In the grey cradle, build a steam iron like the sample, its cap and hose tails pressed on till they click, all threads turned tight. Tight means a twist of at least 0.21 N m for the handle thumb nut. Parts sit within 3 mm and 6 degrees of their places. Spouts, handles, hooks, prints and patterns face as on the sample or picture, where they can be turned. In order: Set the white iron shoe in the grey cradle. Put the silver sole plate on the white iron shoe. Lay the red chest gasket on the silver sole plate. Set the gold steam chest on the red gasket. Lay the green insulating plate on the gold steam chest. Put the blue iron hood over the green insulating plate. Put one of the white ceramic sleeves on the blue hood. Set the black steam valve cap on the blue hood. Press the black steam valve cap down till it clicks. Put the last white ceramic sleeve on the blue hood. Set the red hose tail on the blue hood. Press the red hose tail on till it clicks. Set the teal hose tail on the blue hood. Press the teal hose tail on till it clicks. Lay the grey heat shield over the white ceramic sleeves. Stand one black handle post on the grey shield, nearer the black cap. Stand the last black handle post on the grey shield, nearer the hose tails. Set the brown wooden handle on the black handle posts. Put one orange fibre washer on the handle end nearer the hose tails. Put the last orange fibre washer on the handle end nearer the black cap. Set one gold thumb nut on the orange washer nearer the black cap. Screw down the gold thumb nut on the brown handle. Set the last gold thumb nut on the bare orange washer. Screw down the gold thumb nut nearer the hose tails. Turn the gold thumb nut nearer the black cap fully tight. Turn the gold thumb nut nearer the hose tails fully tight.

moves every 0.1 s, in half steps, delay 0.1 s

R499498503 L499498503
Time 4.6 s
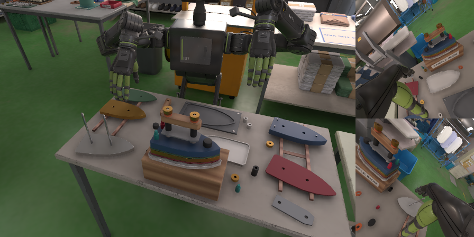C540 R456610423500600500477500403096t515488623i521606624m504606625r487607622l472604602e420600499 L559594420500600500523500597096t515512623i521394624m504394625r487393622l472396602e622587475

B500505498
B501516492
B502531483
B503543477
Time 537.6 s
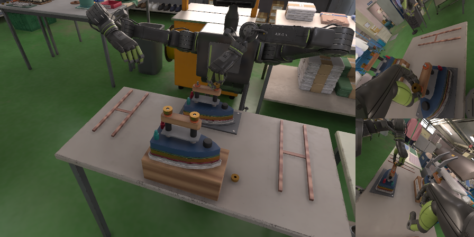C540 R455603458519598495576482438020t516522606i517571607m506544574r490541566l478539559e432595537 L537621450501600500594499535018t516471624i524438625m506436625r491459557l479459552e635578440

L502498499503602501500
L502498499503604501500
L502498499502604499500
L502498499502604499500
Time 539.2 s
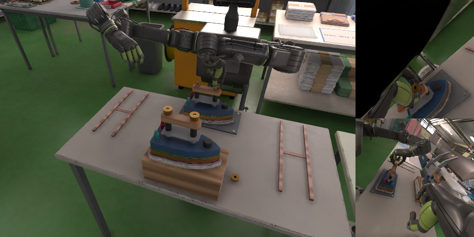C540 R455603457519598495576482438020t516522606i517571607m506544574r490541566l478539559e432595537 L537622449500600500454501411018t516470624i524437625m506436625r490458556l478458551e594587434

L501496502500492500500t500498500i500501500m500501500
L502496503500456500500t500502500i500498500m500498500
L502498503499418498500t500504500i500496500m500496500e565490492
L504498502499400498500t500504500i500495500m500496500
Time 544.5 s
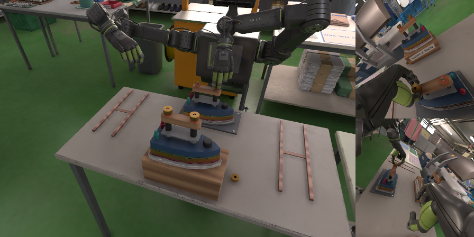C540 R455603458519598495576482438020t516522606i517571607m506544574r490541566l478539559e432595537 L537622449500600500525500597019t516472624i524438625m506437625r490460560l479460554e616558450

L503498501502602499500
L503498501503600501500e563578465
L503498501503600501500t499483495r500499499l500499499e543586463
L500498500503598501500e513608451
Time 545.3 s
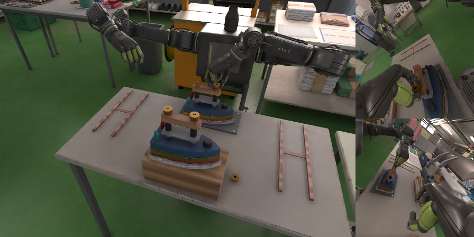C540 R455603458519598495576482438020t516522606i517571607m506544574r490541566l478539559e432595537 L537621449501600500598499481019t516472624i524438625m506437625r490458556l478458551e632592433

L502498499503604501500t499482494i498508497
L499498498502604499500
L499498498501606497500e402504495
L500498500501604497500
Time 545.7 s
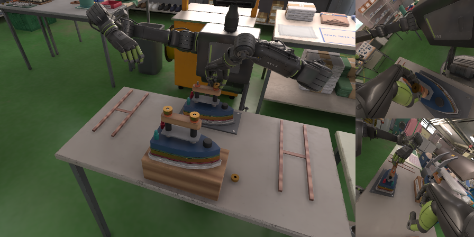C540 R455603458519598495576482438020t516522606i517571607m506544574r490541566l478539559e432595537 L537622449500600500557500418019t517472624i524438625m507437626r490457556l478458551e617602429

L500498500501604497500e401490509
L500498500502598499500e419474515
L498498501499590498500t497483495m499510496e441432525
L501498502499572498500e464406533
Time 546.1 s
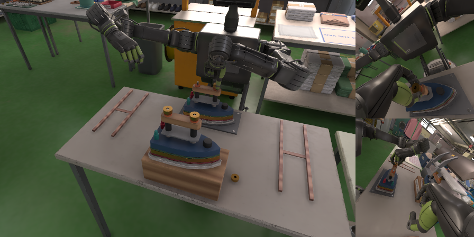C540 R455603458519598495576482438020t516522606i517571607m506544574r490541566l478539559e432595537 L537622449500600501485501401019t517471624i524437625m507437626r490457556l478458551e599599430

L501498502499538498500
Le490476511
hold
hold
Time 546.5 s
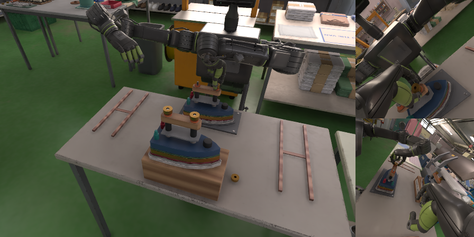C540 R455604458519598495576482438020t516522606i517571607m506544574r490541566l478539559e432595537 L537622449500600500454500411019t516471624i523437625m506437626r490457556l478458551e595588434

Lt499490498i499505499m500506498
L499498503499492498500t500498500i500501500m500501500
L499498503499456498500t500502500i500498500m500498500
L500498504500418500500t500504500i500496500m500496500e565490492
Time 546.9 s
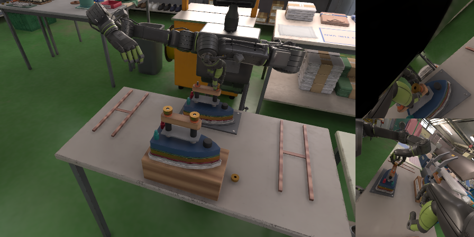C540 R455603458519598495576482438020t516522606i517571607m506544574r490541566l478539559e432595537 L537622449500600500456500410020t516472624i524437625m506436626r490457556l478458551e595587434

L502496503500400500500t500505500i500495500m500493500r500501501l500501501
L504496502500396500500t500505500i500495500m500494500r500501502l500500503
L504498502500394500500t499502500m500497500r500502506l501502505
L503498501500394500500t499500500m500500499r500501504l500501503
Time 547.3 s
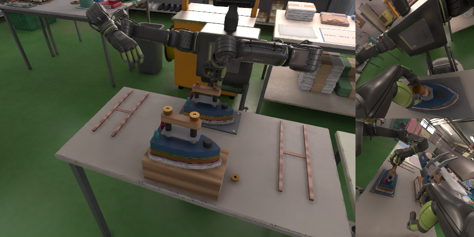C540 R455603458519598495576482438020t516522606i517571607m506544574r490541566l478539559e432595537 L536622449500600500521500402031t516477624i524431625m506430626r490457557l478459552e611586433

L503496501500396500500r500502506l501502504
L504498502500396500500r500501505
L502498503498396501500l501501503e567442547
L501498502498398501500
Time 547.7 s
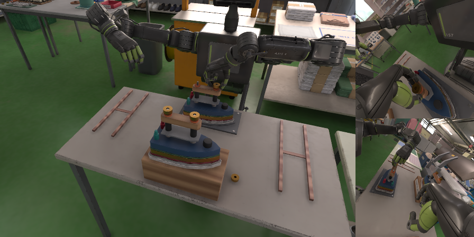C540 R455603458519598495576482438020t516522606i517571607m506544574r490541566l478539559e432595537 L537622449501600501584500446032t515477624i524430625m506430625r490460564l479461557e630581437

L501498502500400500500l500500502e527410570
L502498503500402500500r500500501l500500501
L502496503498404501500
L501498502498404501500e456394607
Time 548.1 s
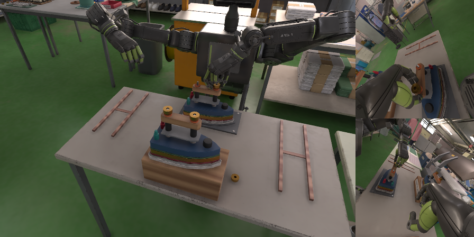C540 R455603458519598495576482438020t516522606i517571607m506544574r490541566l478539559e432595537 L537622449501600501599499517032t515477624i524429625m506430625r490460566l479461560e636562451

L503498501500404500500
L503498498500402500500e431442568
L503498498498398501500e429476518
L502498496498396501500e423498487
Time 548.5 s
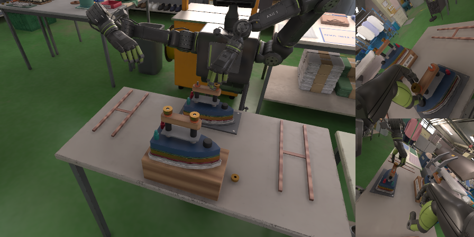C540 R455603458520598495576482438020t516522606i517571607m506544574r490541566l478539559e432595537 L537622450501600501564499577032t515477624i524429625m506430625r490460566l479461560e625544471

L501498497498396501500e414512472
L500500500500396500500e409526458
L500500500500396500500e410532457
L503500501500396500500
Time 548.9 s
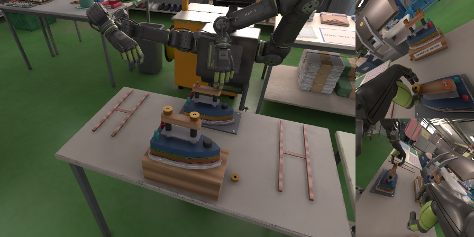C540 R455603458519598495576482438020t516522606i517571607m506544574r490541566l478539559e432595537 L537622449500600500492500600032t515477624i524429625m506430625r490460566l479461560e608546466

L503500501500396500500
L501498502500398500500e430524495
L501498502500420500500e452536473
L503500501502462499500
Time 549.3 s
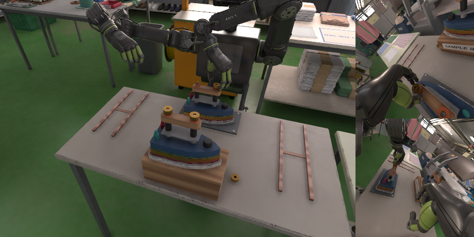C540 R455603458519598495576482438020t516522606i517571607m506544574r490541566l478539559e432595537 L537622449500600500425500566032t515477624i524429625m506430625r490460566l479461560e591550464

hold
L504498502500500500500
hold
hold
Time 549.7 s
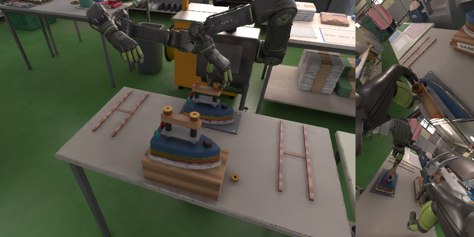C540 R455603457519598495576482438020t516522606i517571607m506544574r490541566l478539559e432595537 L537622449500600500414500552032t515477624i524429625m506430625r490460566l479461560e588553462

Lt500495500i500505500m500505500
hold
Lt500495500i500505500m500505500
Lt500500499i500505500m500505500
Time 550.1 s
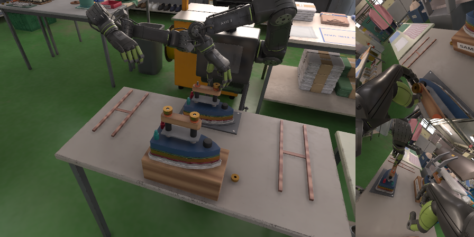C540 R455603458519598495576482438020t516522606i517571607m506544574r490541566l478539559e432595537 L537622449501600500415500552026t515474625i524433625m506433625r490460566l479461560e588553462

L503498501500502500500t500501500i500505500m500505500
L503498501500510500500i500503500m500499500
L503498501501544502500t501491499i499502499m500502499r500500499l500500499e522480515
L503498501501580502500t501484496i499506497m500505497r500500497l500500498
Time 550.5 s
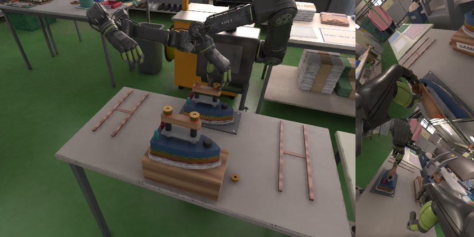C540 R455603458519598495576482438020t516522606i517571607m506544574r490541566l478539559e432595537 L537622449501600500416500555023t515475625i524437626m506437626r490460566l479461560e589553462

L503498501500600500500t501480494i498509496m499509496l501500497
L503498501500604500500t500482495r500500497
L503498501501602502500i498510497r500500497l501499497
L503498501501602502500t500483495
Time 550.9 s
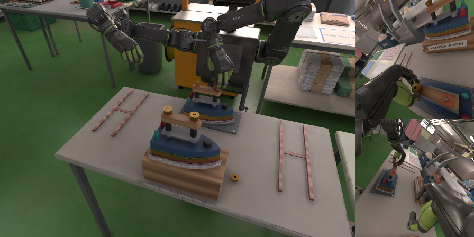C540 R455603458519598495576482438020t516522606i517571607m506544574r490541566l478539559e432595537 L537622449501600500469500595019t516471624i523436625m506437624r491460563l479461557e602551459

L503498501501604502500r499500497l500500498
L502498503500602500500r499500497l500500498
L502498503500602500500e587564458
L501498502503602501500t499483495i499511497r500499497l500499498
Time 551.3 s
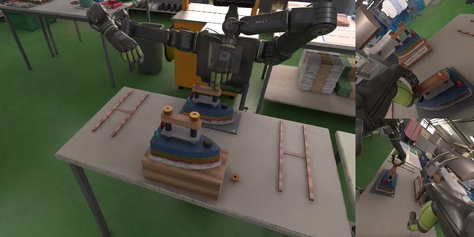C540 R455603458519598495576482438020t516522606i517571607m506544574r490541566l478539559e432595537 L537622449500600500544499590019t516471624i523436625m505437624r490460560l479461554e621561449

L501498502503602501500
L501498502500600500500e540594453
L501498502500600500500i498509497m501508497r500499499l500499499e513614446
L502498499500598500500e491608452
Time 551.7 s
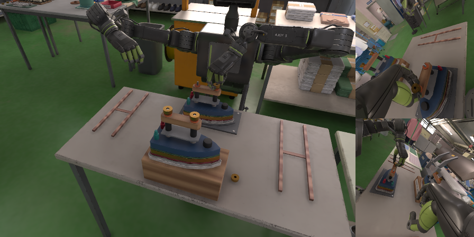C540 R455603458519598495576482438020t516522606i517571607m506544574r490541566l478539559e432595537 L537622449501600501594499535019t515471624i524438625m505437624r490459557l479460552e635578440

L502498499500600500500
L502498499500604500500r500499499l500499499
L502498499502606499500
L500498500502606499500
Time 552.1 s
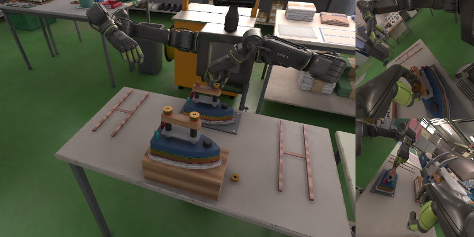C540 R455603458519598495576482438020t516522606i517571607m506544574r490541566l478539559e432595537 L537622449500600500593500463019t516472624i524437625m506437625r490458556l478459551e630597431

L500498500500606500500e410516488
L500498500500604500500t498482494r499499500e407498496
L501498502499604498500
L500498500499604498500e406492509
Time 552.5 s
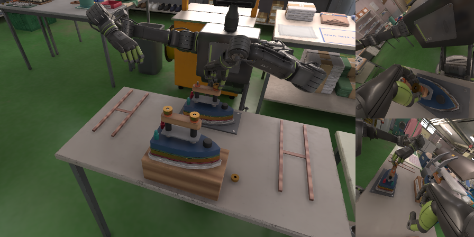C540 R455604458519598495576482438020t516522606i517571607m506544574r490541566l478539559e432595537 L537622449500600501540501409019t517471624i524437625m506437625r490458556l478458551e612602428

L500498500499598498500e419474515
L501498502499590498500e441428525
L501498502498572497500t496484495e462404534
L501496502498538497500e480434525
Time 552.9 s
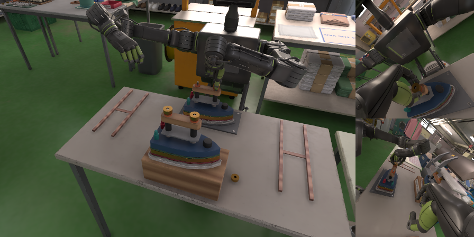C540 R455603457519598495576482438020t516522606i517571607m506544574r490541566l478539559e432595537 L537622449499600501470501405019t517471624i524436625m506437625r489457556l478458551e596595431

hold
L501498502497502499500
L501498502497502499500
hold
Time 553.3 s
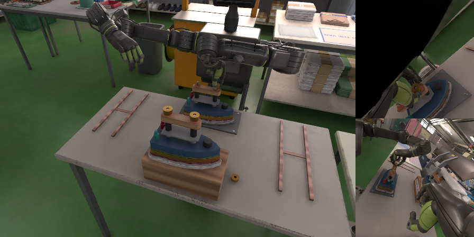C540 R455603457519598495576482438020t516522606i517571607m506544574r490541566l478539559e432595537 L537622449500600501454501411019t515471624i524436625m506436625r489457556l478458551e594588434

hold
Lt498490497i499506498m500505498
L500496504497492499500t500498500i500501500m500501500
L500496504497456499500t500502500i500498500m500498500
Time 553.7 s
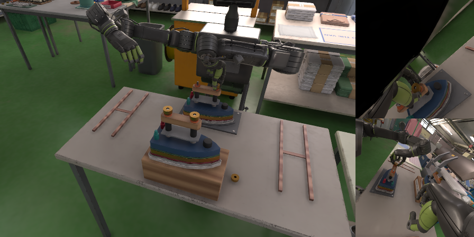C540 R455603458519598495576482438020t516522606i517571607m506544574r490541566l478539559e432595537 L537622449500600501454501411020t515471624i524436625m506436625r489457556l478458551e594588434

L502496503497418499500t500503500i500496500m500496500e565488492
L505498501499400498500t500504500i500495500m500494500
L505498501499396498500m500496500
L504498502497394499500
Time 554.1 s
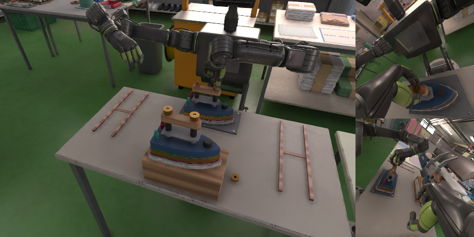C540 R455604458520598495576482438020t516522606i517571607m506544574r490541566l478539559e432595537 L536622449500600501512501401029t515475624i524431625m506432625r489457556l478458551e606586433

L504496502497394499500m500499500r500501502l500501501
L504498502500396500500r500502506l501502505
L503498501498396501500r500501504l501502504e582460533
L503498501498396501500r501503504l501502504
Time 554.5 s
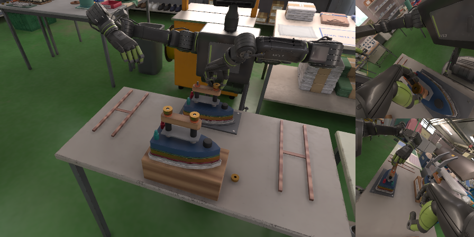C540 R455603458519598495576482438020t516522606i517571607m506544574r490541566l478539559e432595537 L536622449501600501578500438031t515476624i524430625m506430625r490459560l478460554e626583435

L504498502498398501500r501502504l501501504e552426558
L502498503501402502500
L501498502501406502500r500500502l500500503e506404578
L501498502500408500500r500499501
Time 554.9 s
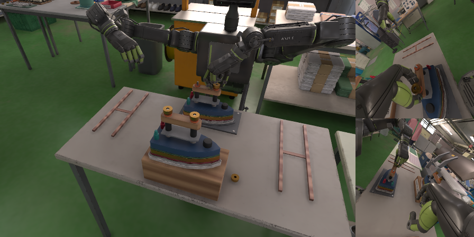C540 R455603458519598495576482438020t516522606i517571607m506544574r490541566l478539559e432595537 L537622449500600501600500507031t515476624i524430625m506430625r491461564l479461558e637569446

L502498503497408499500r500499501
L503498501498408501500r500499501
L503498498500404500500e434438573
L503498498500400500500e428472528
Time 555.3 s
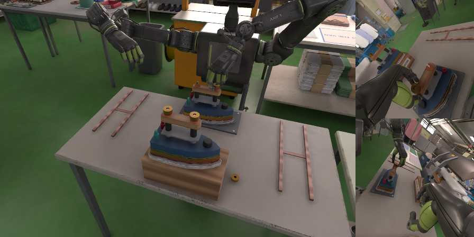C540 R455603458519598495576482438020t516522606i517571607m506544574r490541566l478539559e432595537 L537622449500600500573499568031t515476624i524430625m506430625r491460565l478461559e629548466

L501498497498398501500e422494493
L501498497498396501500r500500501e414510472
L502500499500396500500e410524460
L503500501500396500500e407522476
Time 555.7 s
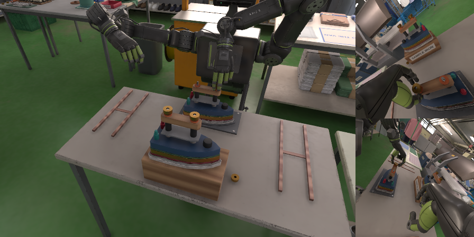C540 R455603458519598495576482438020t516522606i517571607m506544574r490541566l478539559e432595537 L537622449500600500506500600031t515476624i524430625m506430625r491460566l478461559e613545468

L503500501500396500500
L502498503502396499500
L502498503502396499500e425524495
L501498502500412500500e446540467
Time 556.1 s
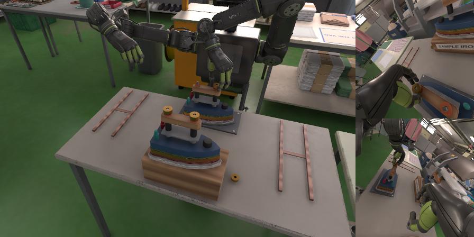C540 R455603458519598495576482438020t516522606i517571607m506544574r490541566l478539559e432595537 L537622449500600500434500575031t515476624i524430625m506430625r491460566l478461559e595548467

L502500499500452500500
hold
hold
hold
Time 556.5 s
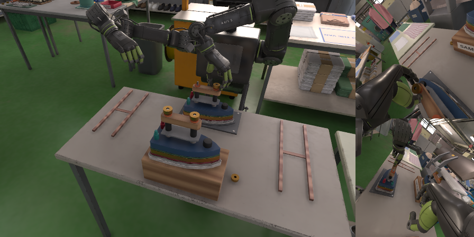C540 R455603457519598495576482438020t516522606i517571607m506544574r490541566l478539559e432595537 L537622449500600500414500551031t515476624i524430625m506430625r491460566l478461559e588553462

hold
Lt500496500i499504500m500503500e498508489
Lt500495500i499506500m500504500
Lt500495500m500504500
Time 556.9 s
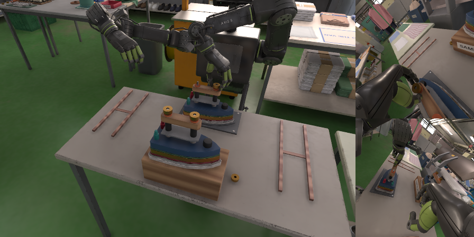C540 R455603458519598495576482438020t516522606i517571607m506544574r490541566l478539559e432595537 L537622449500600500414500552028t515475624i524432626m506432625r491460566l478461559e588553461

L503500501500502500500t500495500i500506500m500504500
Lt500500499i500501500m500504500
L503498501500508500500t500499499i500502499m499500500
L503498501500544500500t500492498i499505498m500502499r500500499e522492501
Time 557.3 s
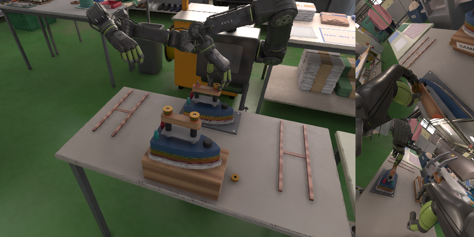C540 R455603458519598495576482438020t516522606i517571607m506544574r490541566l478539559e432595537 L537622449500600500415500553022t515473624i524435626m506435625r491460566l478461559e588554461

L503500501500582500500t501484497i499508498m500505498r500500497l501500497
L504498502500600500500t501486497i499506499
L505498501501602502500t500485496i499506499m500506498r500500497e577502473
L504500500501602502500t499484495i499508498m500507497r499500497l501500497
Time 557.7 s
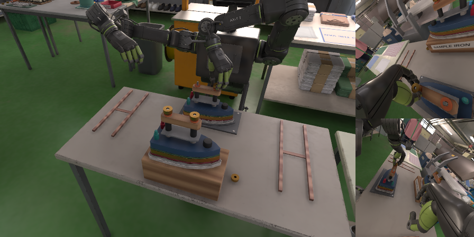C540 R455603458520598495576482438020t516522606i517571607m506544574r490541566l478539559e432595537 L536622449500600500460500591019t517470624i524437626m506435625r491460563l479461557e597553459

L504500500500604500500t499482494i499509497m500508497
L504498502500604500500r500500497e593542457
L503498501500604500500t498483494r500499497l500500498
L503498501501604502500e590566456
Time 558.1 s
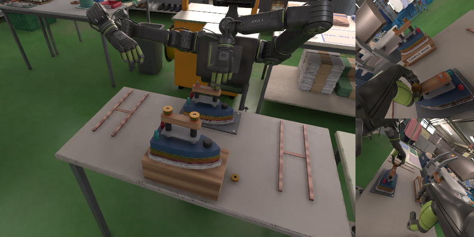C540 R455604458519598495576482438020t516522606i517571607m506544574r490541566l478539559e432595537 L537622450500600500534499594018t517470624i524438625m507435625r490460560l479461554e616558451

L503498501503604501500
L503498501502602499500i499508498r500499498l500499499
L502498499501600502500
L502498499501600502500e517608453
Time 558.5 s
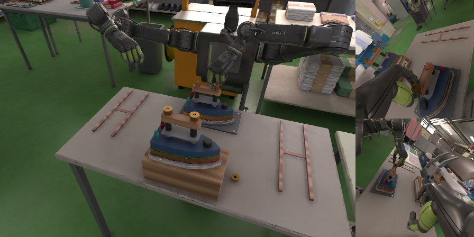C540 R455603458519598495576482438020t516522606i517571607m506544574r490541566l478539559e432595537 L537622450501600500590499544018t516470624i524438625m507435625r490459558l479460552e633573442

L502498499501600502500r499499499l500499499
L501498497503602501500
L501498497502602499500
L500498500502604499500
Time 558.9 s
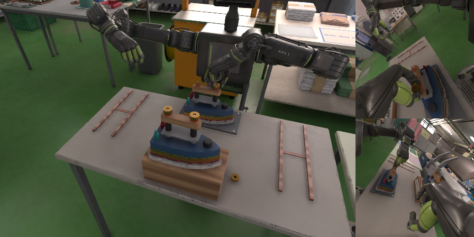C540 R455603458519598495576482438020t516522606i517571607m506544574r490541566l478539559e432595537 L537622449501600500596499472018t516470624i524438625m507436625r490458557l478459551e633592433

L500498500502606499500
L499498498503606501500
L499498498502604499500e404508494
L498498501502604499500e409494502
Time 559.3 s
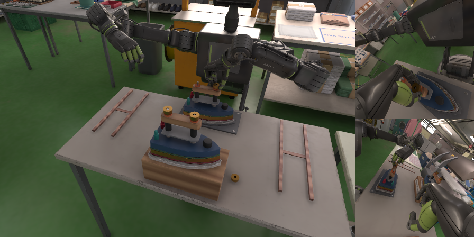C540 R455603457519598495576482438020t516522606i517571607m506544574r490541566l478539559e432595537 L537622449500600500549500413018t517470624i525438626m507436625r490458557l478459551e617602429

L498498501502604499500
L498498501502598499500e416480514
L498498501499590498500e438436525
L499498503499572498500e461410532
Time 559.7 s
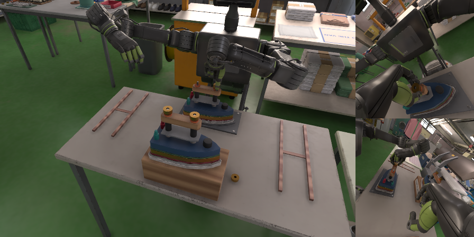C540 R455604457519598495576482438020t516522606i517571607m506544574r490541566l478539559e432595537 L537622449500600501477501403018t517470624i525438626m507436625r490458557l478459551e599600430

L501498502502538499500e481438523
L501498502502512499500
hold
hold
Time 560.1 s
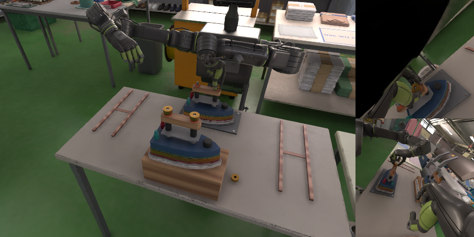C540 R455603458519598495576482438020t516522606i517571607m506544574r490541566l478539559e432595537 L537623449501600501454501411018t517470624i525438626m507435625r490458557l478459551e594588434

Lt498490497i499505498m500505498
L500498504498492501500t500498500i500501500m500501500
L500498504498456501500t500502500i500498500m500498500
L500498504500418500500t500503500i500496500m500496500e565490492
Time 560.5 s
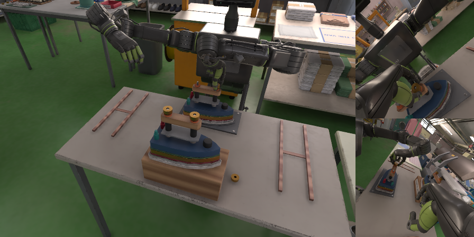C540 R455603458519598495576482438020t516522606i517571607m506544574r490541566l478539559e432595537 L537622449500600500459500409020t517471624i525437626m507435625r490458557l478459551e595588434

L502498503500398500500t500505500i500492500m500494500r500501501l500500501
L504496502500394500500t499505500i499493499m500496500r500501504l500501504
L504496502500396500500t499505500i499496500l500501503
L503498501500396500500t499501500l501501505
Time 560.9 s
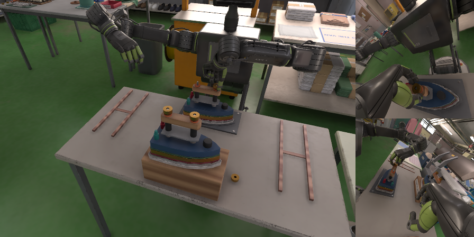C540 R455603458519598495576482438020t516522606i517571607m506544574r490541566l478539559e432595537 L536622449501600500531500405032t516477624i524429625m507429625r490459559l478460554e611586433

L503498501498396501500r501502504l501501504
L503498501498396501500i500501500l501501504
L502496503499396503500r500501503e567446544
L502498503501396502500r500500502
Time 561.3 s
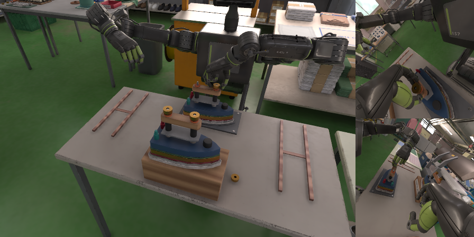C540 R455603458519598495576482438020t516522606i517571607m506544574r490541566l478539559e432595537 L537622449501600500589499454033t515477624i524429626m507429625r491461564l479461559e630581437

L501498502501402502500e529414566
L501498502500408500500r500499501
L501496502498408501500r500499501
L502498503498408501500e463398598
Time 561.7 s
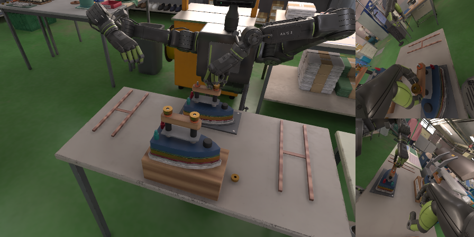C540 R455603458519598495576482438020t516522606i517571607m506544574r490541566l478539559e432595537 L537622449501600501597499523033t515477624i524430626m507429625r490460565l479461559e636563450

L504498502500408500500
L504498500500404500500e434438569
L503498498500400500500e429472525
L502498496498396501500e422496493
